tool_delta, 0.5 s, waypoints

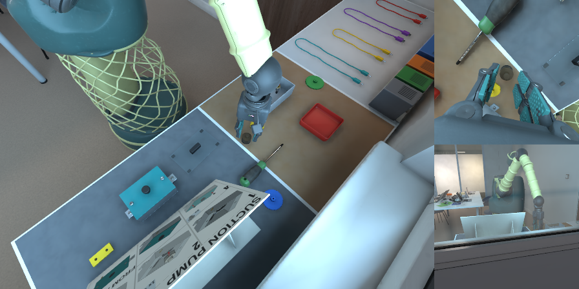R 94 580 353, 0 100 0, -96 0 28, 40. Camera 645, -1 89 46, 100 1 0

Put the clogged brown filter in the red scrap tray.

R499500521500500500500
